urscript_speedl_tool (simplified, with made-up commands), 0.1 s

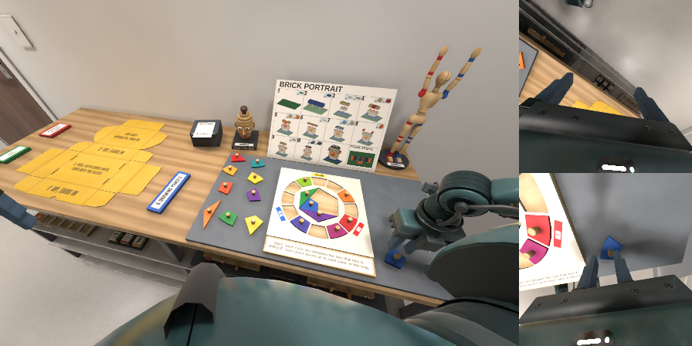R 346 465 210, 0 100 1, 98 0 -21, 28. L -456 292 162, 0 100 0, -97 0 -24, 110. Base. Camera 534, 0 71 71, 100 0 0

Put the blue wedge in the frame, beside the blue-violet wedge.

right: speedl(in_tool([-0.006, 0.026, 0.009, 0.00, 0.00, 0.00]), a=5)
right: rq_move(189)
left: speedl(in_tool([0.000, 0.000, 0.000, 0.00, 0.00, 0.00]), a=5)
left: rq_move(0)
set_base([0.000, 0.000, 0.00])
